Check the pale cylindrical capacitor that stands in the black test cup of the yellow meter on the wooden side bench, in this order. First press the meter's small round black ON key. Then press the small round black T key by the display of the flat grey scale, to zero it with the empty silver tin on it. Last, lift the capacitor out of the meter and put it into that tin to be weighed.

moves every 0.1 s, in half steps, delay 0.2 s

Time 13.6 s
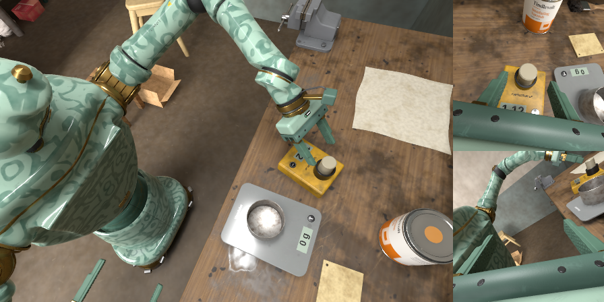C563 R441632252534506594586537466110e364669190 L544640317551571452431500428066e473589401

R498498501
hold
hold
L497498499
hold
hold
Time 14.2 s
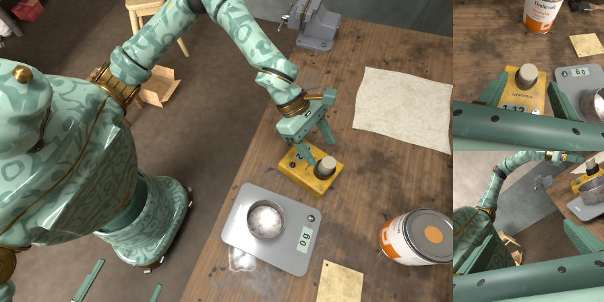C563 R441632252534506594587537466110e364669190 L544640317551571452431500427066e473589401

hold
L508512493
L518524486500500500493
L524532480
L524532480500500500496
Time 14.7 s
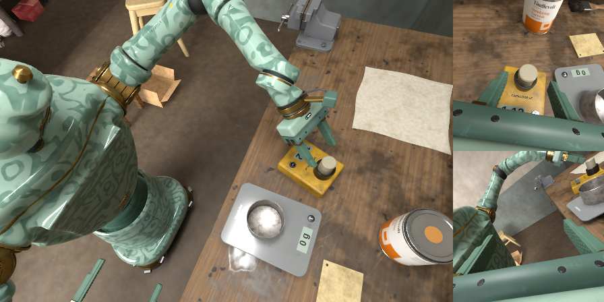C563 R441632252534506594587537466110e364669190 L545642316551571452431500427065e474589400

L517526484
L511516489
hold
hold
hold
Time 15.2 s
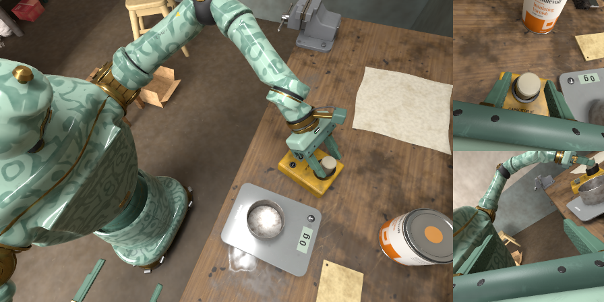C563 R441632252534506594586537466110e364669190 L550649312551571452431500427054e479592393

L500498500500500500475
hold
hold
L498500501
hold
hold
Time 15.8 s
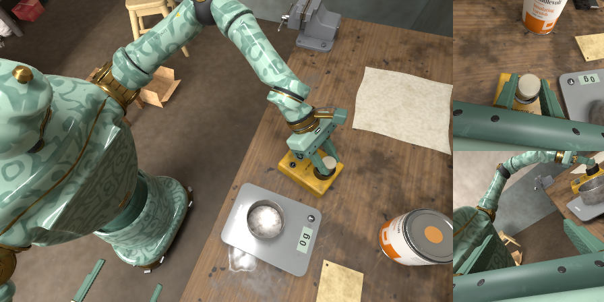C563 R441632252534506594586537466110e364669190 L550649311551571452431500427034e479592393

L498488501
L498476501
L498460501
L498450501
L495446498
L488446492
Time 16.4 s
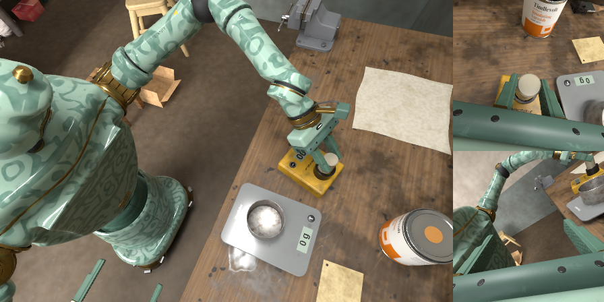C563 R441632252534506594586537466110e364669190 L550643312551571452431500427034e478590394

L469452476500504500500
L447460459500510500500
L424472446500514500500e490482497
L410484442500518500500
L404498439500520500500
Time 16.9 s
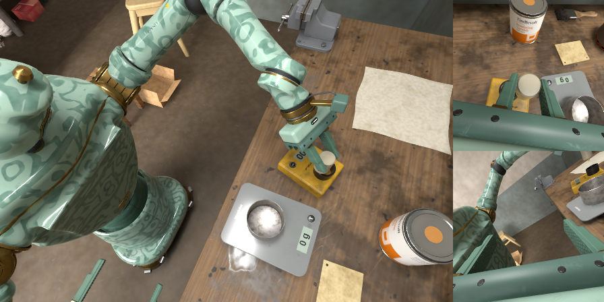C563 R441632252534506594587537466110e364669190 L542631305549571450428500431034e475584392

L405512437498520501500
L411526439498518501500
L421532443500516500500e514508477
L440530457501510502500e519516477
L461524473e517518484
